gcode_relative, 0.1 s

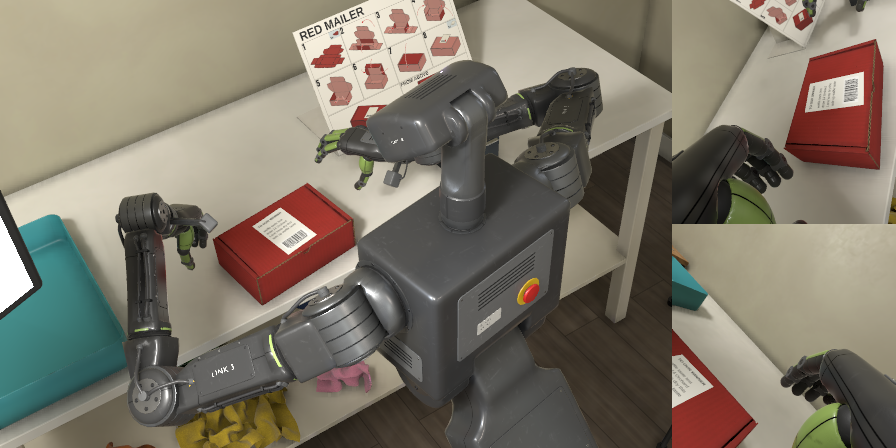R 494 -135 167, 48 20 -85, 79 33 52, 80, tips 15 -1 124, 21 94 126, 4 94 125, -12 94 122, -27 94 107. L 489 217 192, 0 0 -100, -62 78 0, 40, tips 15 -19 124, 21 -74 126, 4 -75 126, -13 -75 122, -27 -77 109. Base. Camera -654 700 1391, 59 -41 -69, -64 -76 -9

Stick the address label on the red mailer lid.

T1 G91 G1 X3.2 Y-10.7 Z1.5 A-0.3 B0.7 C1.3 S80.1
T2 G91 G1 X0.0 Y0.0 Z0.0 A0.0 B0.0 C0.0 S39.7
